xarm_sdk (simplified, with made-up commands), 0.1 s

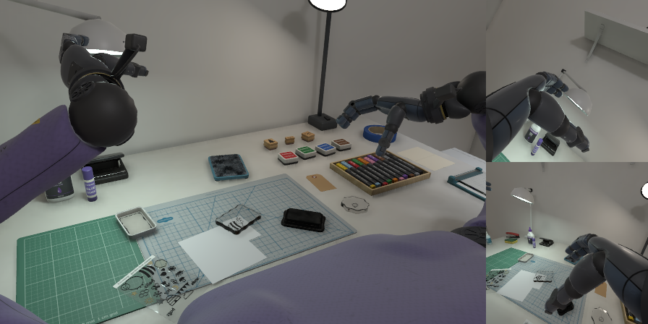R 447 -228 254, 14 65 -75, 97 6 23, 83, tips 17 -11 104, 26 92 107, 7 92 107. L 577 192 405, 77 -62 -15, -63 -72 -30, 83, tips 17 11 104, 26 -92 107, 7 -92 107. Camera -45 285 535, 79 -41 -45, -46 -89 2
right.set_servo_cartesian([447.5, -227.5, 254.0, 162.6, -38.3, 104.6])
right.set_gripper_position(850)
right.move_thumb(16.7, -10.8, 104.2)
right.move_index(26.3, 91.8, 106.6)
right.move_middle(7.2, 91.8, 106.6)
left.set_servo_cartesian([576.6, 192.5, 404.8, -116.7, -70.7, -103.4])
left.set_gripper_position(850)
left.move_thumb(16.7, 10.8, 104.2)
left.move_index(26.3, -91.7, 106.6)
left.move_middle(7.2, -91.7, 106.6)

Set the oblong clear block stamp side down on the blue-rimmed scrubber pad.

right.set_servo_cartesian([447.9, -214.4, 249.9, 162.0, -31.9, 110.4])
left.set_servo_cartesian([576.2, 192.4, 405.0, -116.5, -70.7, -103.5])
